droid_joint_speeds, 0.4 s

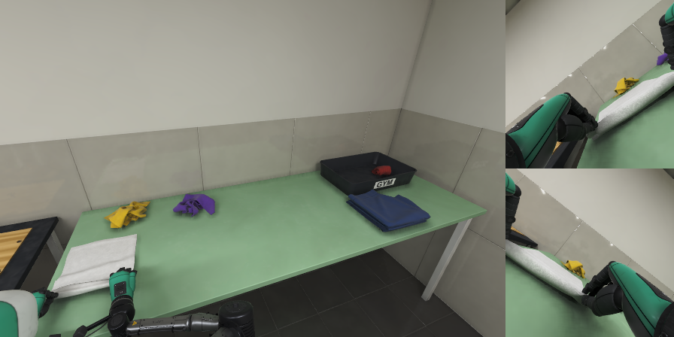R joints 64 51 -80 125 -32 -67 94, 579 -94 32, 76 7 -64, 64 4 77, 0, tips 15 38 125, 21 53 126, 4 51 126, -12 47 122, -28 49 109. L joints 54 52 -70 126 -34 -65 90, 579 112 34, 77 -4 -63, -63 4 -77, 0, tips 13 -48 123, 22 -49 125, 1 -50 127, -13 -47 122, -27 -49 110. Torso joints 144. Base. Camera -125 -339 774, 84 -30 -45, -34 -94 1

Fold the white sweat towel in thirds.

[-0.06, 0.02, -0.02, 0.08, -0.09, -0.08, 0.01, 1.00, 0.000, 0.000, 0.000, 0.000, 0.000, 0.000, 0.000, 0.000, 0.000, 0.000, 0.000, 0.000, 0.000, 0.000, 0.000, -0.06, 0.03, -0.02, 0.09, -0.06, -0.06, 0.01, 1.00, 0.000, 0.000, 0.000, 0.000, 0.000, 0.000, 0.000, 0.000, 0.000, 0.000, 0.000, 0.000, 0.000, 0.000, 0.000, 0.000, 0.000, 0.000, 0.000]
